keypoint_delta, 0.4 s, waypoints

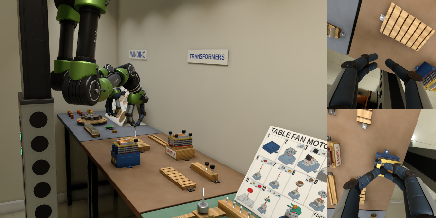R -121 316 1430, -3 100 -6, -74 -6 -67, 7, tips 0 -11 145, 12 14 146, -12 13 146. L -276 339 1752, -4 100 -3, 73 1 -69, 17, tips 0 17 146, 12 -16 147, -12 -16 147. Base. Camera 1340, 0 17 98, 100 -2 0

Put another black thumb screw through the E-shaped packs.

R403517532487499497514500496t500511495i500490496m500492497 L500500500504500497497500503t500500500i500500500m500500500
